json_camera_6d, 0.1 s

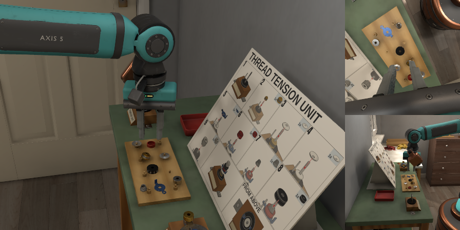R -50 41 939, -2 87 50, -100 -4 4, 29. Camera 616, 2 -86 -50
{"arm": {"position": [-0.050, 0.041, 0.939], "rotation": [-0.053, 0.496, -0.867, -0.998, -0.041, 0.038], "gripper": 0.029}}

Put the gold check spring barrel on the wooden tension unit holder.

{"arm": {"position": [-0.052, 0.042, 0.946], "rotation": [0.017, 0.505, -0.863, -1.000, -0.008, -0.024], "gripper": 0.029}}
